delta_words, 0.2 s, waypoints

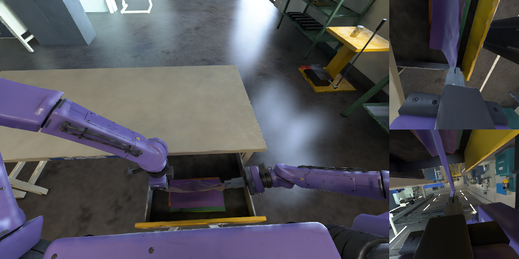R 130 598 164, -96 27 -8, 10 3 -99, 2. L -118 584 155, 0 99 -16, 4 -16 -99, 2. Base. Head -3 54. Camera 1475, 0 81 58, 100 0 0

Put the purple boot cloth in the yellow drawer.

R down 6 near 6 ccw 1 tipright 1 close 2 L down 5 near 6 tipnear 1 close 2 B500500500 E496500
